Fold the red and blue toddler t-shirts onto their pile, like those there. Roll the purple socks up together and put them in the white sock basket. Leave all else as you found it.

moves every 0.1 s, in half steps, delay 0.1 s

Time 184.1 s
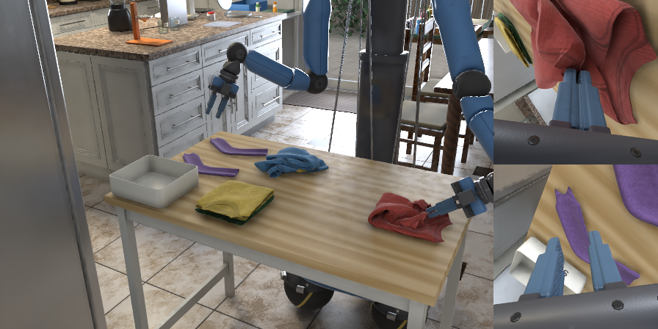C525 R467647679458588479588545515029e562627710 L615673540418553521531573439003e657605598

hold
L500500500500500500510
L500500500500500500506
hold
hold
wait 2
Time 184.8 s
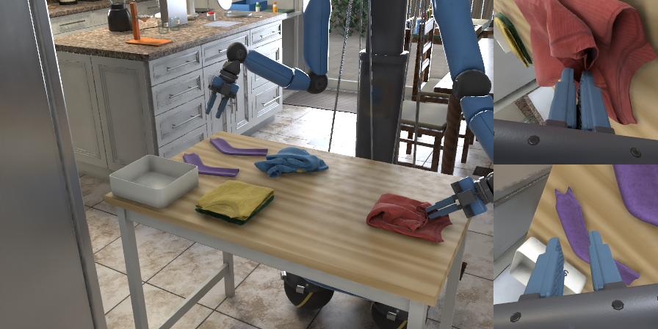C525 R467647679458588479588545515029e562627710 L615673540418553521531573439008e657605598

L500498500500500500509
L502498501
L503500499500500500518
L503500499
L505498498500500500515
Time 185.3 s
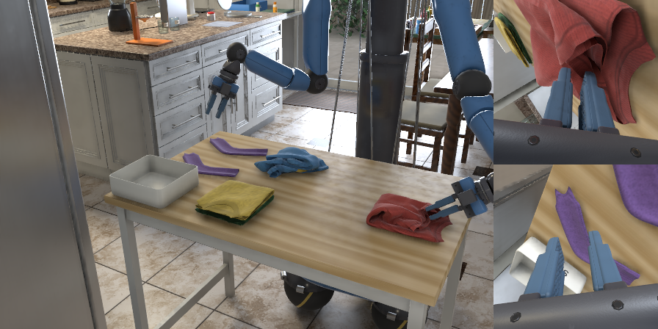C525 R467647679458588479588545515029e562627710 L615672540418553521531573439020e657604598

L511494494498498495500
L521490487498496490500
L526486485499494488500
L527482484498494486500
L522480486496494480500
